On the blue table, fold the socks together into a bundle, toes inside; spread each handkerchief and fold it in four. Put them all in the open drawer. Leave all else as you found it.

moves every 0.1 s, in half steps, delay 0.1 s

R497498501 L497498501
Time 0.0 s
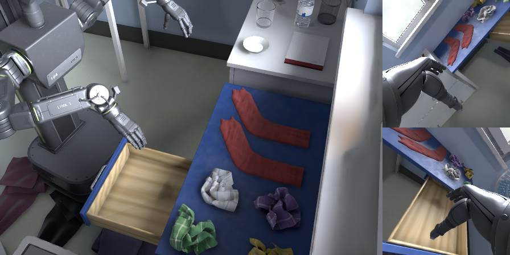C550 R443752454500600500586500449080t513490603i518589604m503590605r489590602l476588586e353701434 L480719559500600500414500551081t513510603i518411604m503410605r489410602l476412586e435688642

R498494499 L497494501
R498482499e502484501 L497482501e501482498
R498464499e502466501 L497464501e501464498
R497446501e502450501 L497446501e501448498
R497434501e502442501 L497434501e500440496
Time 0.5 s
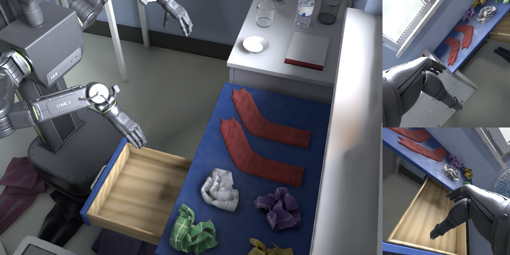C550 R443749454500600500586500449080t513490603i518589604m503590605r489590602l476588586e353699434 L480717559500600500414500551081t513510603i518411604m503410605r489410602l476412586e435686642

R497436501e502442501 L498434499e502442497
R498438499e502444501 L498438499e502442497
R498442499e502446501 L498442499e501444498
R499444502e502448501 L499444502e501444498
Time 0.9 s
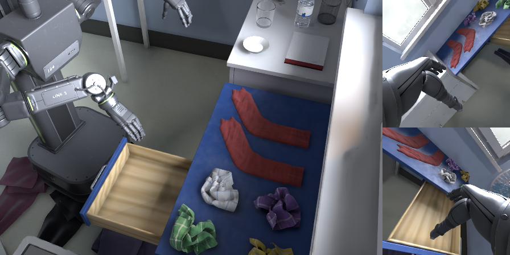C550 R443739454500600500586500449080t513490603i518589604m503590605r489590602l476588586e353689434 L480706559500600500414500551081t513510603i518411604m503410605r489410602l476412586e435677641

R497446501e502448501 L497446501e501446498
R497448501e502448501 L497448501e501448498
R497456501e503452499 L497458501e503452499
Re503464499 L497472501e502462501
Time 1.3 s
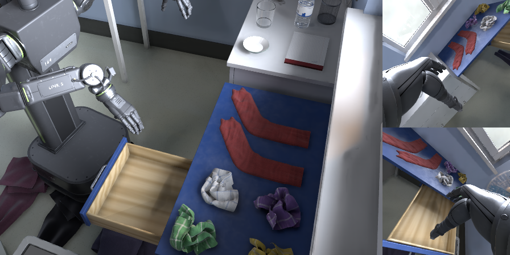C550 R443730454500600500586500449080t513490603i518589604m503590605r489590602l476588586e353681434 L480697559500600500414500551081t513510603i518411604m503410605r489410602l476412586e435668641

hold
hold
hold
hold
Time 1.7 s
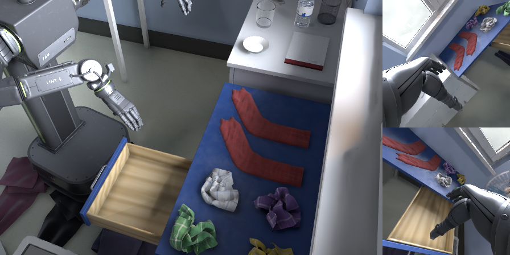C550 R443727454500600500586500449080t513490603i518589604m503590605r489590602l476588586e353676434 L480694559500600500414500551081t513510603i518411604m503410605r489410602l476412586e435663642

hold
B500504508
B500511525
R501496503 B499518543
B499523553
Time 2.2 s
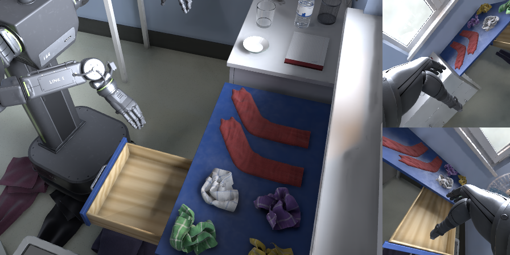C550 R446727458500600501587500452080t513490603i518589604m503590605r489590602l476588586e358676436 L481694564500600501412500548081t513510603i518411604m503410605r489410602l476412586e433663646

B499524554
B499520546
B499512530
B501504511
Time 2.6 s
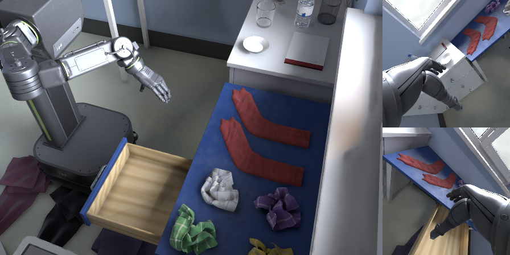C550 R465726485500600500594500465080t513490603i518589604m503590605r489590602l476588586e380676449 L483695595500600500406500535081t513510603i518411604m503410605r489410602l476412586e423663668

B506500500
B513499498
B522500500
B530500501
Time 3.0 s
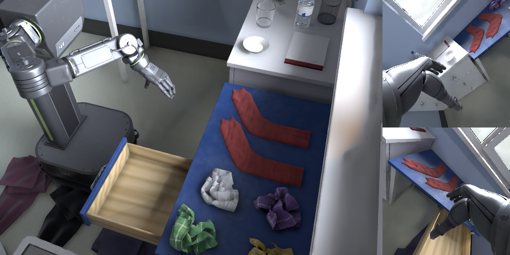C550 R468726486500600500594500467080t513490603i518589604m503590605r489590602l476588586e385676449 L484694596500600500406500533081t513510603i518411604m503410605r489410602l476412586e424663669

B537500500
B543500500
B548500500
L498498499 B553500500
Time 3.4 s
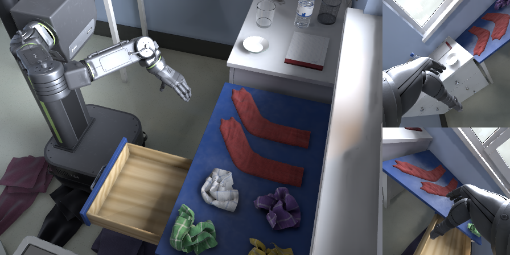C550 R483727482500600500594500467080t513490603i518589604m503590605r489590602l476588586e399676445 L499694592500600500406500533081t513510603i518411604m503410605r489410602l476412586e438663664

B556500500
B559500500
B561500500
B562500500
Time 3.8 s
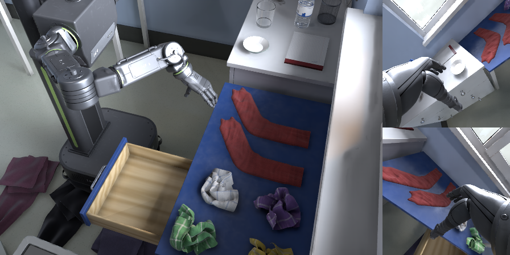C550 R505727474500600500594500467080t513490603i518589604m503590605r489590602l476588586e422676437 L521694585500600500406500533081t513510603i518411604m503410605r489410602l476412586e460663656

B561500500
B559500500
B556500500
B553500500
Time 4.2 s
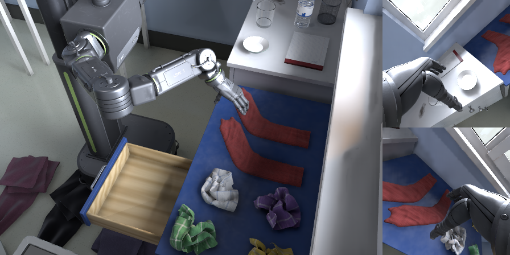C550 R530727466500600500594500467080t513490603i518589604m503590605r489590602l476588586e446676428 L546694576500600500406500533081t513510603i518411604m503410605r489410602l476412586e485663648

B548500500
B542500500
B536500500
B529500500
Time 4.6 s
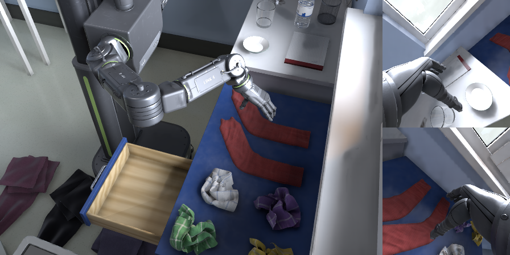C550 R549727459500600500594500467080t513490603i518589604m503590605r489590602l476588586e465676421 L566694569500600500406500533081t513510603i518411604m503410605r489410602l476412586e504663641

B521500500
B513500500
hold
hold
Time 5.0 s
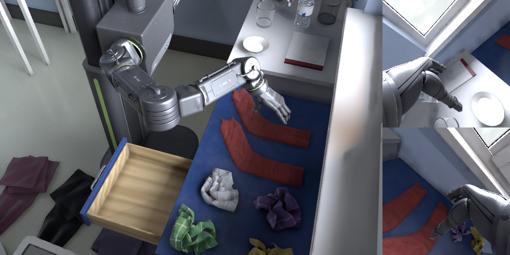C550 R559727456500600500594500467080t513490603i518589604m503590605r489590602l476588586e474676418 L575694566500600500406500533081t513510603i518411604m503410605r489410602l476412586e513663638

hold
R501504494t500505501i500495501m500494500r500495500l500496502 L486506484500506500500t500495501i500505501m500506500r500506500l500504502 B500500500
R508512486t500511501i500489501m500489500r500489500l500492504 L479518466503510499500t500489501i500511501m500511500r500511500l500508504e517506492
R514520478i500488501m500488500r500488500l500492504 L462530444503518499500t500489501i500512501m500512500r500512500l500508504e520504487
